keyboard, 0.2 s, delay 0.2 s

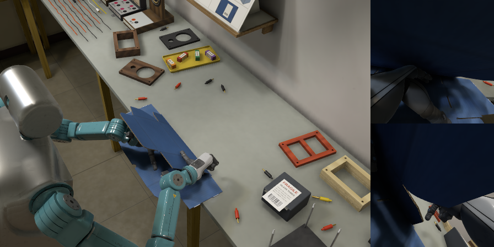R 100 1144 894, 53 80 29, 53 -57 62, 0, tips 121 35 41, 21 42 118, 5 40 64. L -77 1162 951, 53 56 -64, -74 -7 -67, 96, tips 15 12 123, 21 -106 124, 4 -107 125. Base. Camera 1969, 0 71 70, 100 1 0

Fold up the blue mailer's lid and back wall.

R> d36 r17 s6 k1 e3 j5 z13 thumb 1 -2 -7
